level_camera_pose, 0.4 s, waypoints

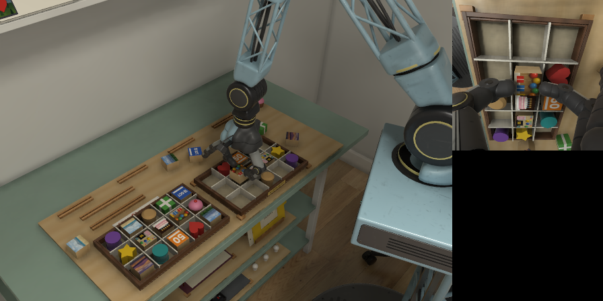R 57 920 1043, -3 100 3, -72 -4 69, 34, tips 0 -30 158, 30 115 165, 0 27 160, -30 115 164. Base. Camera 987, 1 63 78, 100 -2 0
R514730511497600503428496569034t500500500i500500500m500500500r500500500 B500500500

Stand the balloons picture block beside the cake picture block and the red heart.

R514735511497600503428496569031t500502499i500501500m500498499r500500501
